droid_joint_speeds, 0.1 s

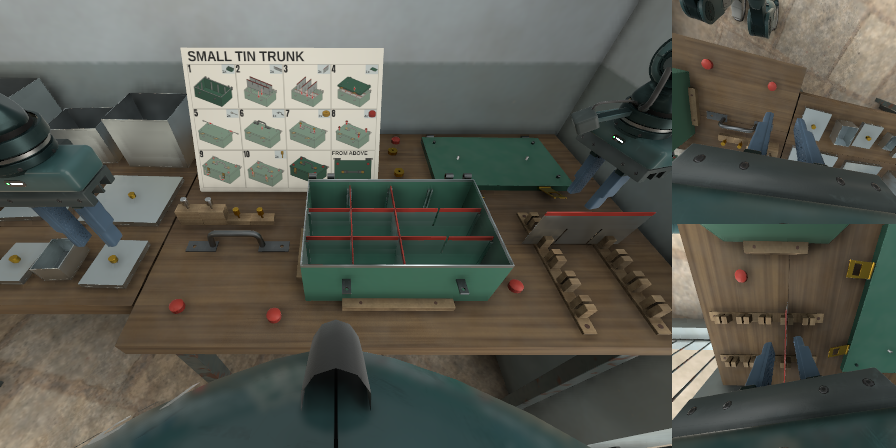R joints 100 66 -100 87 -86 90 -83, 479 -415 947, 0 0 -100, 97 24 -1, 28. L joints -28 116 31 124 109 -78 45, 354 308 990, 0 0 -100, 0 100 0, 30. Torso joints 360. Base. Head 0 48. Camera 108 0 1286, 67 0 -74, 0 -100 0

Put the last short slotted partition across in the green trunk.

[-0.09, 0.08, 0.04, -0.59, 0.03, -0.03, 0.20, 0.74, 0.00, 0.00, 0.00, 0.00, 0.00, 0.00, 0.00, 0.73, 0.000, 0.000, 0.000, 0.00, 0.00, 0.00]
